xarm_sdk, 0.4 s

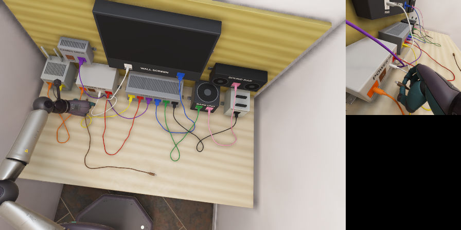R 691 176 53, 44 4 -90, -2 -100 -5, 0, tips 19 36 106, 19 56 108, 7 45 62, -10 43 55, -22 42 50. Base. Camera 308 -183 1158, 33 -7 -94, 11 -99 11
arm.set_servo_cartesian([691.1, 175.8, 52.9, -176.8, -26.0, -2.7])
arm.set_gripper_position(1)
arm.move_thumb(19.0, 35.5, 106.0)
arm.move_index(18.6, 55.8, 107.5)
arm.move_middle(6.8, 45.5, 62.1)
arm.move_ring(-10.0, 43.4, 55.5)
arm.move_little(-22.0, 42.2, 50.3)
base.move(0.0, 0.0, 0.0)

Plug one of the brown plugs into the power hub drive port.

arm.set_servo_cartesian([710.0, 166.1, 52.6, -176.7, -26.1, -2.7])
arm.set_gripper_position(0)
arm.move_thumb(19.8, 42.7, 102.9)
arm.move_index(20.2, 48.7, 102.8)
arm.move_middle(6.8, 45.3, 61.3)
arm.move_ring(-10.1, 43.7, 55.3)
arm.move_little(-21.5, 41.7, 50.7)
